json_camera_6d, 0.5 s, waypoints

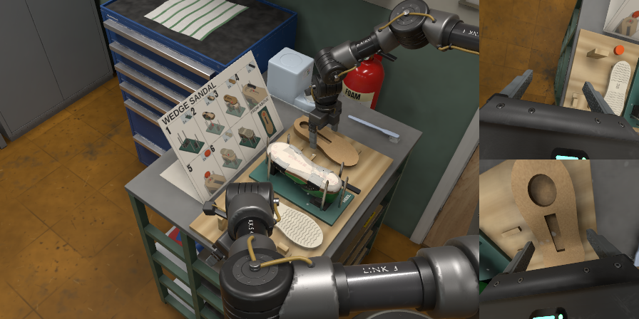R 279 -77 1474, 9 71 70, 71 -53 45, 102. L -33 206 1065, -30 43 85, 62 -58 52, 98. Base. Camera 1096, 0 -67 -74
{"right": {"position": [0.279, -0.077, 1.474], "rotation": [-0.696, -0.457, 0.554, 0.712, -0.535, 0.454], "gripper": 0.102}, "left": {"position": [-0.033, 0.206, 1.065], "rotation": [-0.722, -0.686, 0.093, 0.622, -0.584, 0.521], "gripper": 0.098}, "base": [0.000, 0.000, 0.000]}

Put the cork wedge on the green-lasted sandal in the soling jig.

{"right": {"position": [0.278, -0.077, 1.474], "rotation": [-0.697, -0.459, 0.551, 0.712, -0.533, 0.457], "gripper": 0.070}, "left": {"position": [-0.033, 0.206, 1.065], "rotation": [-0.722, -0.686, 0.093, 0.622, -0.584, 0.521], "gripper": 0.098}, "base": [0.000, 0.000, 0.000]}
